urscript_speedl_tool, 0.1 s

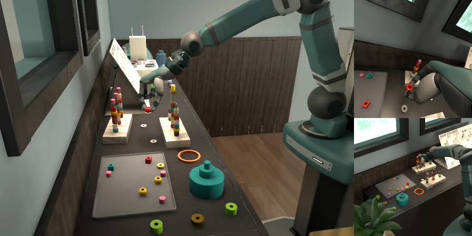R -89 317 839, -14 94 -32, -92 0 39, 6, tips 15 32 124, 16 61 125, 7 44 64. Base. Camera 454, 0 39 92, 100 0 0

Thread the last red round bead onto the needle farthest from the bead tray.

speedl(in_tool([-0.156, 0.001, -0.151, -0.10, -0.01, 0.26]), a=5)
rq_move(255)
set_thumb([0.000, 0.000, 0.000])
set_index([0.000, 0.000, 0.000])
set_middle([0.000, 0.000, 0.000])
set_base([0.000, 0.000, 0.00])
